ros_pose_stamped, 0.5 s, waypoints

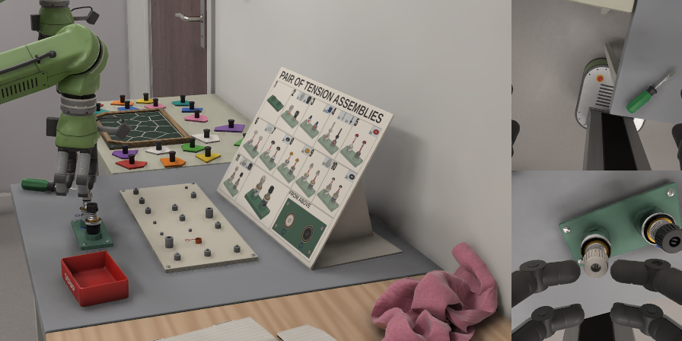R 366 -131 68, -7 2 -100, -26 -96 0, 20, tips 19 -18 130, 18 18 130, -18 18 130, -18 -18 130. L 369 198 201, -1 0 -100, 20 -98 0, 126, tips 18 74 147, 18 -74 147, -18 -74 147, -18 74 147. Base. Camera 261 -1535 587, 28 90 -32, 96 -29 2
right_pose: {position: {x: 0.3664, y: -0.1312, z: 0.0682}, orientation: {x: -0.990, y: 0.133, z: 0.037, w: 0.003}}
right_gripper: {position: 0.0200}
right_thumb: {thumb_x: 0.0190, thumb_y: -0.0184, thumb_z: 0.1301}
right_index: {index_x: 0.0184, index_y: 0.0175, index_z: 0.1302}
right_middle: {middle_x: -0.0184, middle_y: 0.0176, middle_z: 0.1304}
right_ring: {ring_x: -0.0184, ring_y: -0.0177, ring_z: 0.1300}
left_pose: {position: {x: 0.3690, y: 0.1979, z: 0.2012}, orientation: {x: -0.995, y: -0.102, z: 0.002, w: 0.001}}
left_gripper: {position: 0.1261}
left_thumb: {thumb_x: 0.0184, thumb_y: 0.0740, thumb_z: 0.1466}
left_index: {index_x: 0.0184, index_y: -0.0741, index_z: 0.1465}
left_middle: {middle_x: -0.0184, middle_y: -0.0741, middle_z: 0.1465}
left_ring: {ring_x: -0.0184, ring_y: 0.0741, ring_z: 0.1465}
base: {forward: 0.0000, left: 0.0000, turn_left: 0.000}

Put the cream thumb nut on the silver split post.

right_pose: {position: {x: 0.3653, y: -0.1359, z: 0.0677}, orientation: {x: -0.999, y: 0.003, z: 0.037, w: -0.001}}
right_gripper: {position: 0.0201}
right_index: {index_x: 0.0184, index_y: 0.0174, index_z: 0.1303}
right_middle: {middle_x: -0.0184, middle_y: 0.0175, middle_z: 0.1305}
right_ring: {ring_x: -0.0184, ring_y: -0.0176, ring_z: 0.1301}
left_pose: {position: {x: 0.3692, y: 0.1979, z: 0.2011}, orientation: {x: -0.995, y: -0.102, z: 0.002, w: 0.001}}
base: {forward: -0.0001, left: -0.0001, turn_left: 0.000}
